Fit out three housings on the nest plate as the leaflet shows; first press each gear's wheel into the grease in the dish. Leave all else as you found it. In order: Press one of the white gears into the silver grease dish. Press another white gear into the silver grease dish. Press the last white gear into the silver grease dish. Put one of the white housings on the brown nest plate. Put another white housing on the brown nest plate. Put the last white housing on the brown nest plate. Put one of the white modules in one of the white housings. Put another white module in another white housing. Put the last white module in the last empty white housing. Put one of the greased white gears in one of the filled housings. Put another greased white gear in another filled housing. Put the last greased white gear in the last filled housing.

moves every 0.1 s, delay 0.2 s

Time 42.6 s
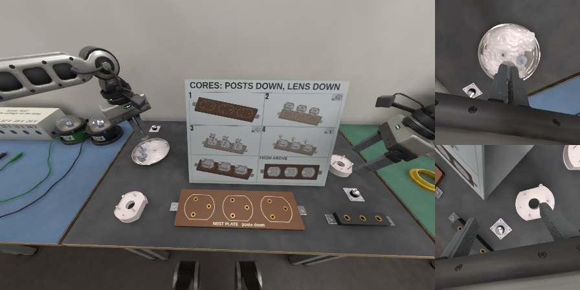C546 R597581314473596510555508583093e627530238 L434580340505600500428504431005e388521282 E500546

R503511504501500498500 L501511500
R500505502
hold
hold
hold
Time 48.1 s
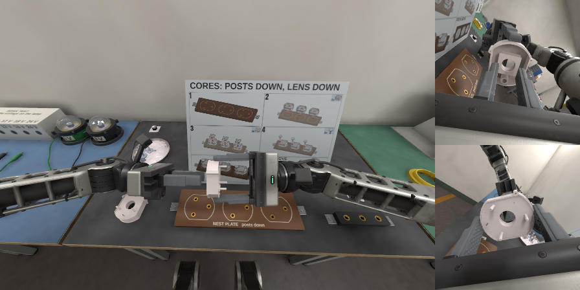C546 R495566289401493493500429571075e613559261 L489566290599493493490430430043e375548259 E500546

hold
hold
hold
L504499499
L509499499
L514498499e506502512
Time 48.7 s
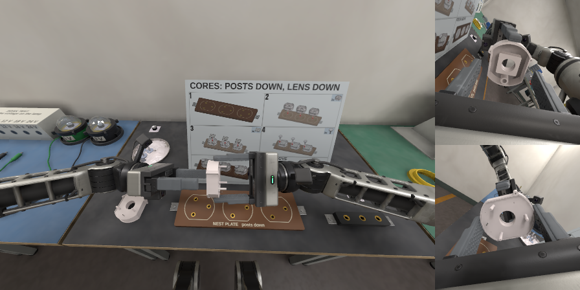C546 R495566289401493493500429571075e613559261 L489566290600493493490430430077e375548259 E500546

L517498498
L514499498
L508499499
L503500500
L501500500
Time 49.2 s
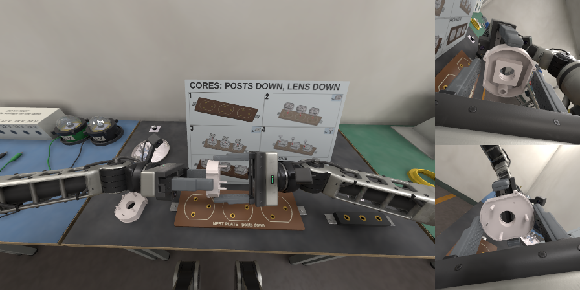C546 R495565289401493493500430571075e613558261 L496565289599493493490430430077e378550264 E500546

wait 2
L500500500500500500460
L500500500500500500460
L500500500500500500460
L500500500500500500490
L500500500500500500490
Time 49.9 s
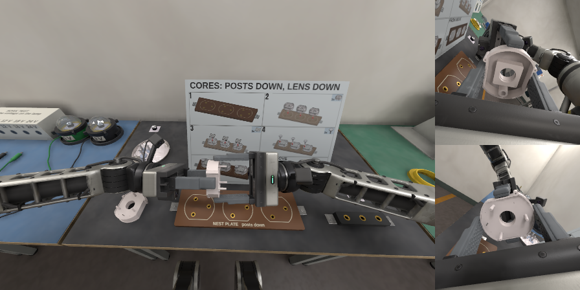C546 R495565289401493493500429571075e613558261 L497565289599493493490430430060e378550265 E500546

L500500500500500500490
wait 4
R500500500500500500518
hold
hold
hold
R504500500 L499500500
R511501501 L496500500
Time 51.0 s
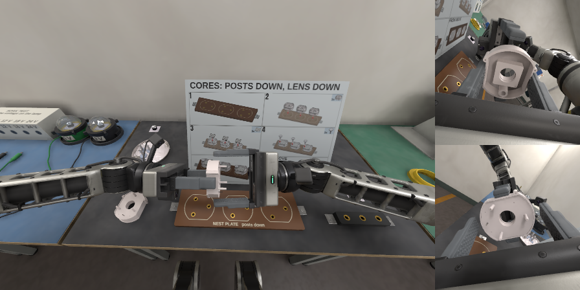C546 R495565289401493493500429571093e613558261 L497565289600493493490430430060e378550265 E500546

R524502502498500498500 L495501500501500503500
R539503504495501495500 L497503500503500507500
R551503505491501491500 L501506500506500512500
R557504505487501486500 L506507499508501516500
R560505506483502483500 L509507499510501519500
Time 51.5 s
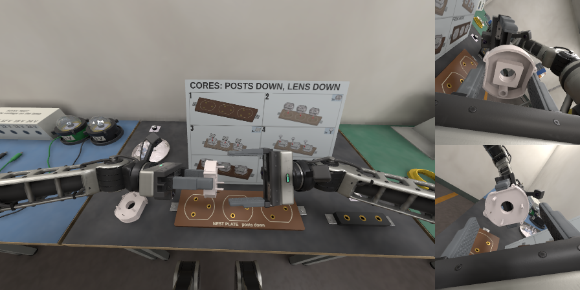C546 R506566290400496494498432573093e619552254 L495566289600498493494431428060e377547264 E500546

R562505506481504481500 L510507499511501520500
R563505506481505480500 L509508499510502520500
R563505507482506480500 L508507499510503520500e526441530
R564505507482508480500 L508507499510503520500e536431528
R565505507483509480500 L508507499509504521500e549425524
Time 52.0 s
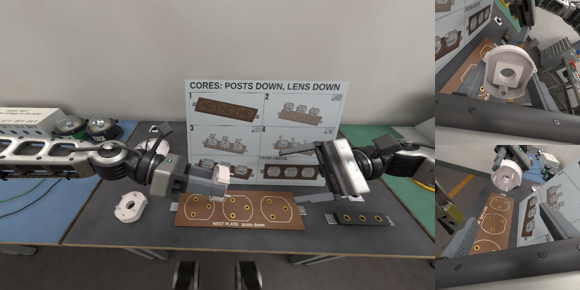C546 R539568293404526496486461591093e627531236 L500570288594533493513446417060e382528276 E500546

R565505507484510480500 L507507500509505521500
R565505507484511480500 L507506500509505520500
R565505507485513480500 L506506500509506520500
R565505507486514479500 L506506500508507521500
R558505513487514479500 L506506499507507521500
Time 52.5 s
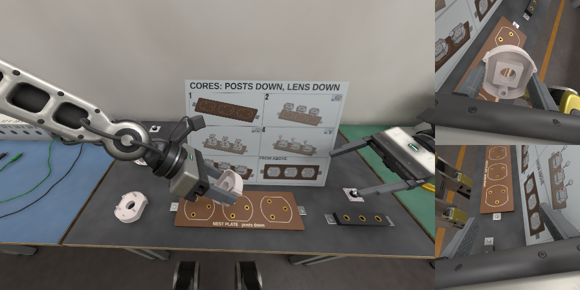C546 R575571296419559498495497600093e627523227 L504574288574567496522469407060e408490286 E500546

R545507524488515479500 L506506498506508520500
R528510539489517479500 L506505498506509519500
R511511552491518479500 L506505499505509520500
R501512560493518479500e489528559 L506505499504509520500
R497512564494518479500e481520564 L506504499503510520500e542497486
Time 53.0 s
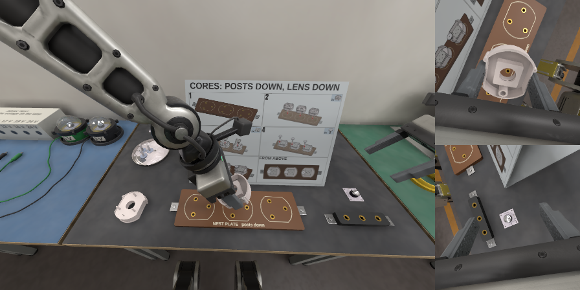C546 R602574307447585500527517595093e627528235 L507577287542591498516491402060e440471278 E500546

R496510565495519479500 L505505499502510518500e538501490
R496511563497519479500 L505507498502509516500e530507498
R496513557498517481500 L503512499502506512500e521512505
R496516546499514484500 L501517500501503507500e515514510
R497517532500509489500 L501518500e509513511
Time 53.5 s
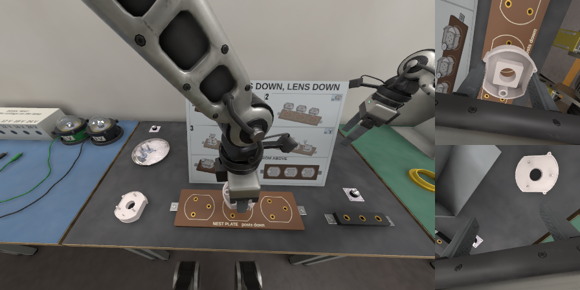C546 R602580340483599500563511577093e615538269 L510580287507600499499499400060e462470273 E500546

R498515516501504494500 L500514500e505509509
R499511506 L500508500e502505506
R499505502500500499500 L500503500500500500500
hold
hold
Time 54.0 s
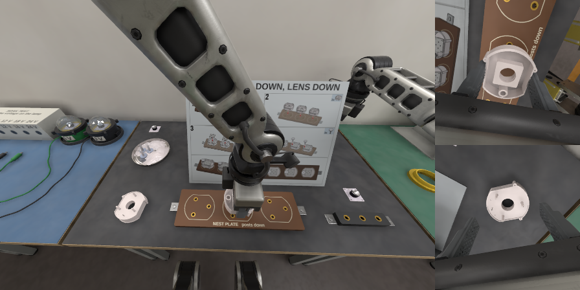C546 R601588354500600500574500567093e605540282 L511588287500600500497500400060e467476277 E500546

hold
R500507501501501500500 L500504500
R500514501 L500508501e502507506
R500521501500501500500 L501512501e501511510
R499524501500502500500 L501513501e501512511
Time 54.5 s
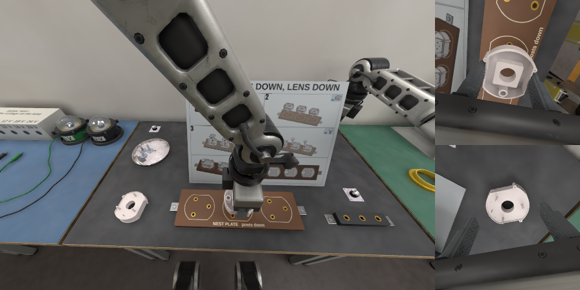C546 R601590354500600500575500566093e604540283 L511589287500600500497500400060e468476278 E500546

R499519500 L500512501e502510508
R499511500500500500500 L500509500e502508506
R499505500 L500507500e500506505
L500505500e499505505
hold
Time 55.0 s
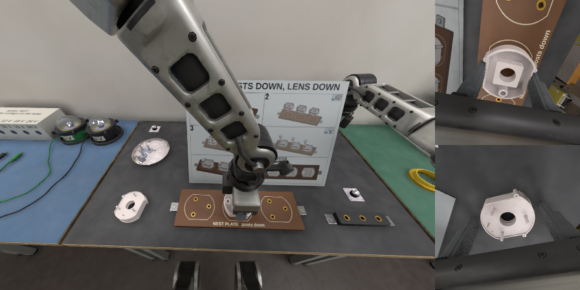C546 R601599355500600500576500565093e603544282 L511595287500600500497500400060e468482283 E500546

hold
hold
R500500500500500500460 L500502500500500500517
R500500500500500500460
R500500500500500500460
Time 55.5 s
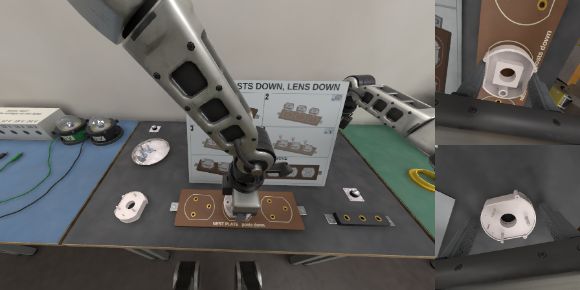C546 R601600355500600500576500565093e603544282 L511596287500600500497500400060e468483284 E500546

R500500501500500500490
R500500501500500500490
R500500500500500500490
R500498500 L500496500
R501493500 L500491500e492497501
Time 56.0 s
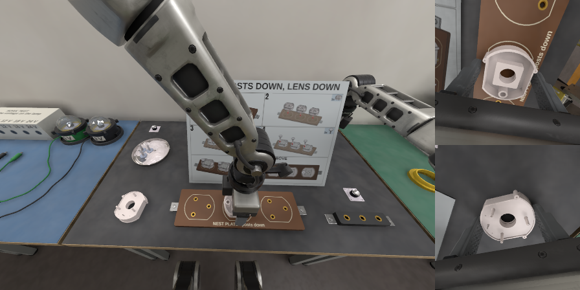C546 R601600355500600500576500565075e603544283 L511596287500600500497500400077e468483284 E500546

R501482499 L500481499e482494503
R500470497500499501500 L499469500500499499500e475488500
R502464488500497503500 L498466500500497496500
R506466474500494507500 L496472500499495492500
R510474459501491511500 L494482500498492488500
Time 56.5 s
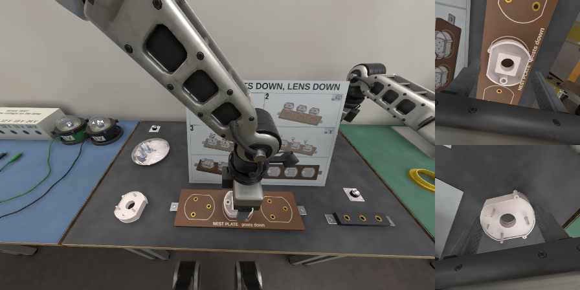C546 R601590354499600501575500566075e605541282 L511586287502600500498500400077e461480284 E500546

R512483448501488515500 L493491501498490485500
R513488441502486516500 L492495501498489484500
R514489440503486517500 L492496501497489484500
R514488440503486517500 L491496500496489484500
R514487440504486517500 L491496501496489484500
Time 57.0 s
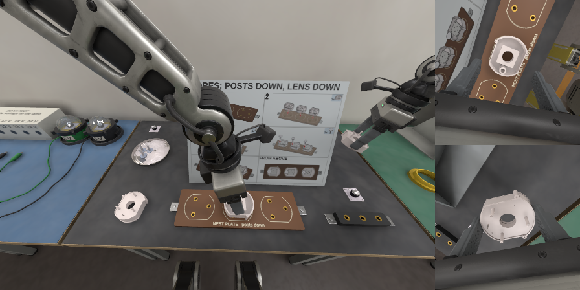C546 R607579328476597502558513580075e621537259 L507578288527596499515495401077e443474282 E500546

R509488443505486517500 L491496501496490483500
R500489449506487517500 L491495500495490483500
R483491461507488516500 L491495501493491484500
R462494477508488516500 L491495501493491484500
R446496489508488517500 L490495501493491484500
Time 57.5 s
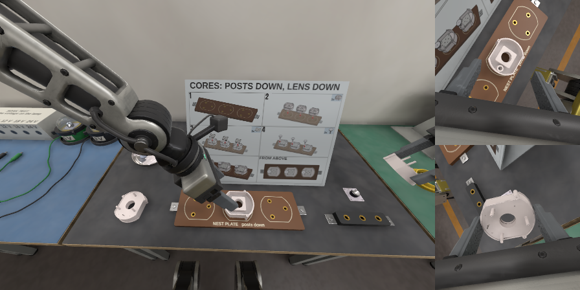C546 R610572298447585501531518593075e627523228 L502576288556583500530479407077e425476281 E500546

R438497494509489517500e500503494 L491495501492492484500
R434497497510490517500 L491494501491493483500
R433497498511491516500 L490494500491493483500
R434497497511492516500 L490494501491494484500
R435496497512492517500 L490494501491494484500
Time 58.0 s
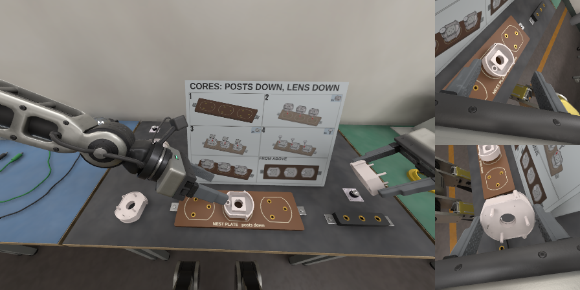C546 R578570293423564501506506600075e626521221 L497573288580561499533455417077e396497281 E500546

R435497498513493517500 L489494502490494484500
R435497498513494517500 L489494501489495483500
R435496497513495517500 L488494500489496483500
R435496497513495516500 L488494501489497483500
R436497498514496516500 L489493501489498483500
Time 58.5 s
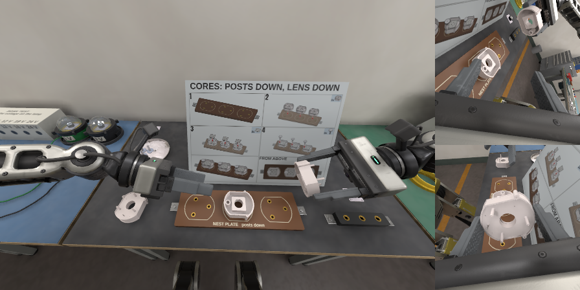C546 R542568291407537501494482598075e627526229 L491570289594533499524431432077e375531265 E500546

R436497498514498516500 L490493501489498484500
R438496498513499516500 L494494501491498486500
R441496498512499514500 L500495501493499489500
R452498499509499510500 L506497500495500493500
R467499500506500506500 L509499500498500497500
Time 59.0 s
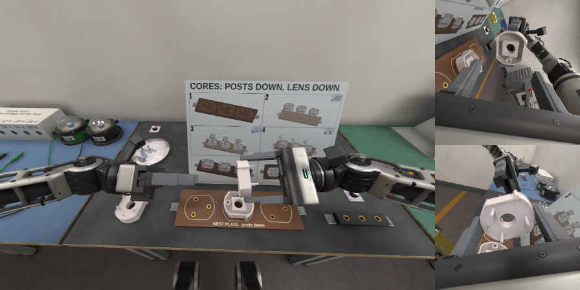C546 R507566290400508501497457590075e623543250 L486566289600505500504415447077e372543253 E500546

R482500500503500503500 L507500500
R493500500 L504500499
L501500499
hold
hold
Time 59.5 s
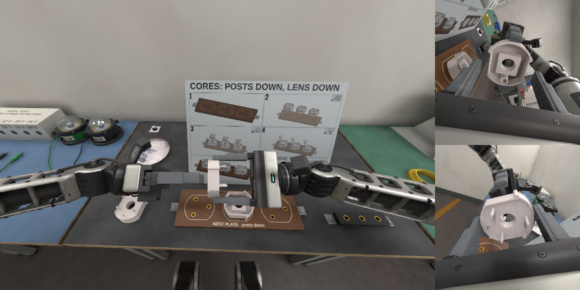C546 R495565289400500500500450586075e615556260 L489565289600500500500413450077e373546255 E500546

L504500500
L510499500
L515499500
L517499500
L513499500
L508500500
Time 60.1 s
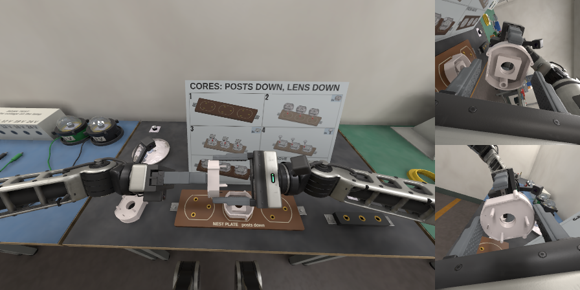C546 R495565289400500500500450586075e615556260 L493565289600500499500414450077e375548258 E500546

L504500500
hold
L500500500
hold
L500500500500499499460
L500500500500500499460
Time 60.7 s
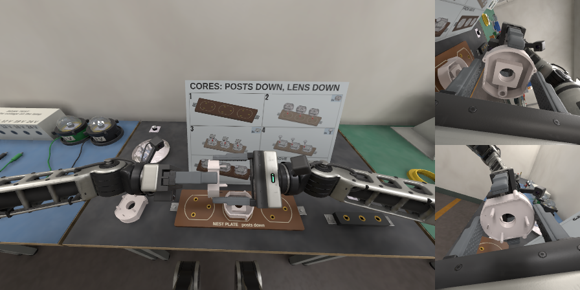C546 R495565289400500500500450586075e615556260 L497565289600500500500413450077e377550262 E500546

L500500499500500500460
L500500499500500500490
L500500500500500500490
L500500500500500500490
hold
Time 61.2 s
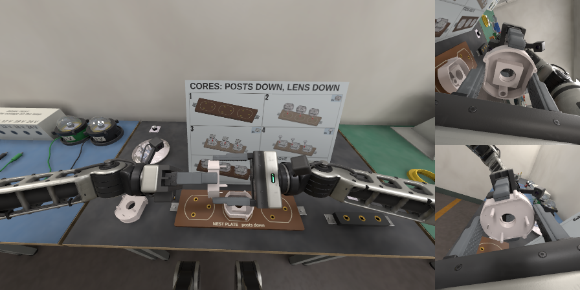C546 R495565289400500500500450586075e615556260 L497565289600500500500414450060e377551261 E500546

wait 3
R500500500500501500518
hold
R500500500
hold
R504500500 L498500500
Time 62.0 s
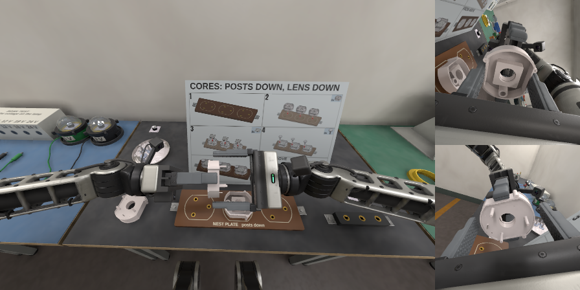C546 R495565289400500501501450586093e615556260 L497565289600500500500414450060e377551261 E500546

R512500500e506493493 L496500500
R520500500e511488486 L495501500502501503500e496489501
R528500500501500500500 L493503500506501508500
R527501500502500500500 L494505499510502514500
R519501500503499500500 L496508499513503520500e498471509
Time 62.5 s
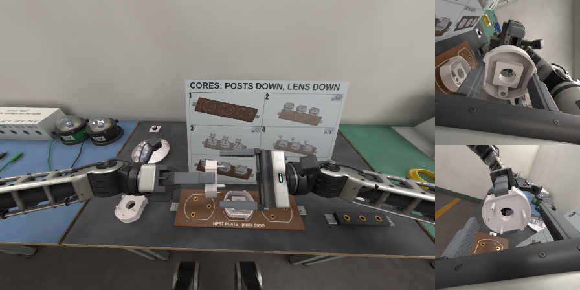C546 R500565289400500501501450586093e618553256 L495565289600502500501414449060e376548261 E500546

R514500500503499500500 L497509500515504522500e502466514
R511500500503500500500 L497509500515505523500e505460518
R510500500504500500500 L497509499515506523500e510456520
R510500501504500500500 L496509500515507524500e515453521
R511500501504500500500 L495509500515509526500
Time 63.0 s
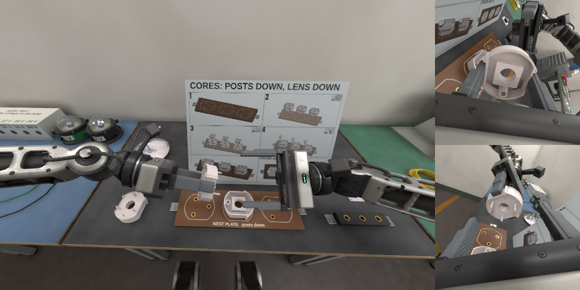C546 R510565289400500501500445584093e622547248 L493569289593537498525434429060e376531267 E500546

R512500500504500500500 L494510500514511527500
R512500500504500500500 L494509501513512527500
R511500500503500500500 L494508501512514527500
R511500500503500500500 L493508500510515527500
R511501500504500500500 L493507499508516527500
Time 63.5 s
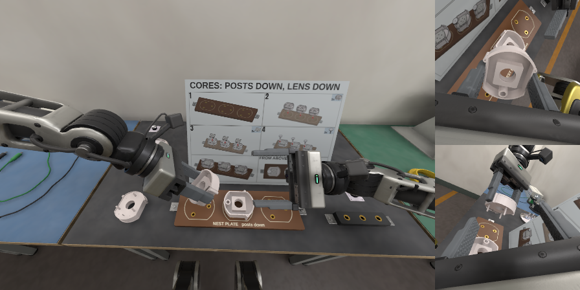C546 R517565289400500500500439579093e624544245 L490574288564576499532472410060e389506279 E500546

R511501500504500500500 L493506499507517526500e547472516
R511500500504500500500 L493507499505517525500e547477514
R511500500504500500500 L493510499503515523500e545486513
R511500501504500500500 L495515500502512517500e537496513
R510500501504500500500 L497520500501508510500e529503511
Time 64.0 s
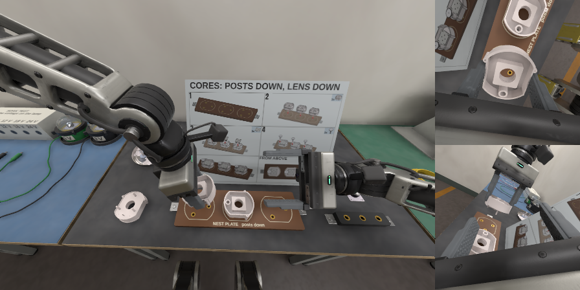C546 R523565289400500501500433575093e625540241 L486579288519598499509498400060e412490288 E500546

R507500500 L499519500500503505500e517505509
R505500500501500500500 L500514499
L500507500
hold
L500500500
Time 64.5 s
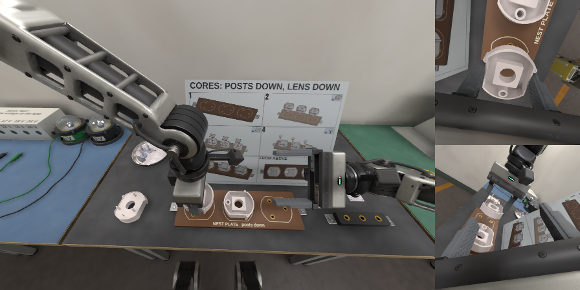C546 R527565289400500501500429571093e626537239 L485588288500600500497500400060e426491294 E500546

hold
L500501500
L500504500
L500508500
L501511500
L501513500
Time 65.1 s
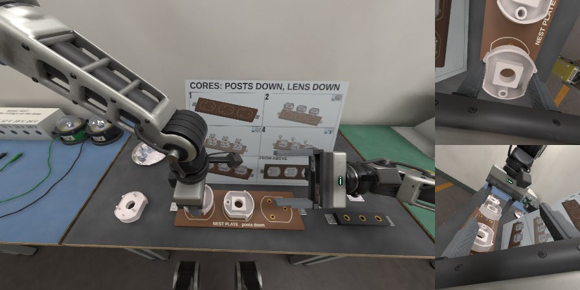C546 R528565290400500501500429571093e626537239 L485590288500600500497500400060e426492294 E500546

L500512499
L500509500
L500507500
L500505500
L500502500
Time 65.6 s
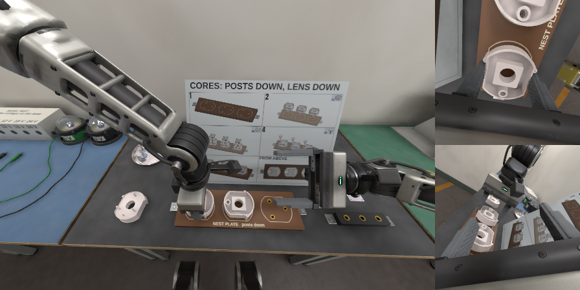C546 R528565290400500501500429571093e626537239 L485596288500600500497500400060e429495297 E500546

hold
R500501500
hold
R500500500500500500484 L500502500500500499533
hold
L500501500500500500500
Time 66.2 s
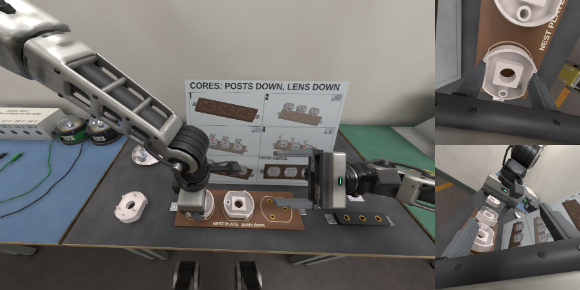C546 R528566289400500501500429571093e626537239 L485596288500600500497500400060e430495297 E500546

hold
hold
R497500500 L500494500
R494500500 L499487500
R489500500 L497475500
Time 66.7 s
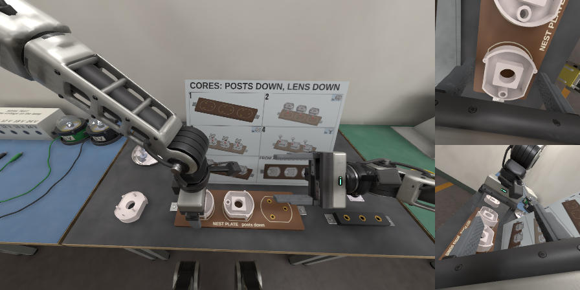C546 R527565289400500501500429571077e626537239 L485596288500600500497500400093e429496297 E500546

R485500500 L492466500500501500500
R483500499 L478470500500502500500e467484480
R482500500 L462481500500503500500e455491476
R481500500 L448493501500503501500e444502472
R482500500 L440500501500504501500e438511465
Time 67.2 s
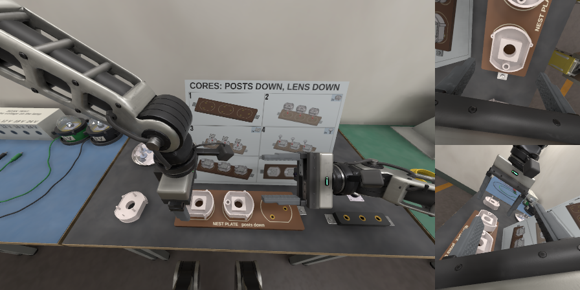C546 R520566289400500501500429571077e625541242 L478582288501600500495501400093e419489290 E500546

R482500500 L438503501500505501500e437518458
R482499500 L440505500500505501500e441525453
R483500500 L449510500500504501500e451535458
R484500500 L462514500e464540469
R488500500 L478515500500501501500e481529484
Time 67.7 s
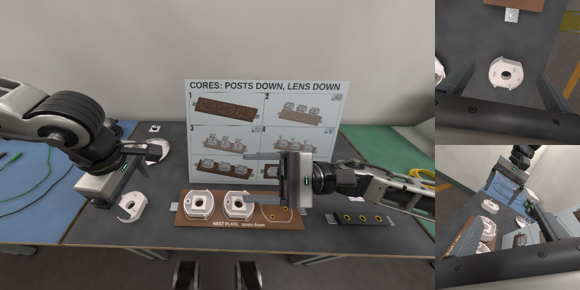C546 R510565289400500500500429571077e622548248 L446582288501600501487501401093e386496269 E500546

R492500500 L490514500e494514496
L497508500e499506501
hold
hold
L500507500e500506503
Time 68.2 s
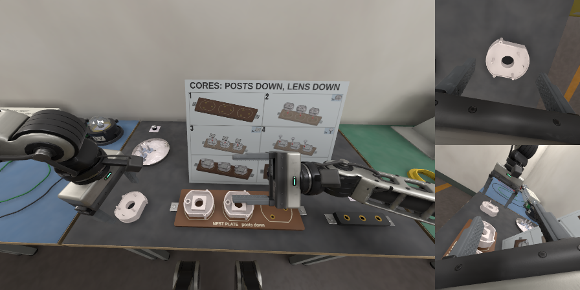C546 R505565289400500501500429571077e620551252 L438589288500600500485501401093e375509260 E500546

L500515500e499513505
L500521500e500516507
L501523500e501516508
L501519500e502514507
L500512500e500509503
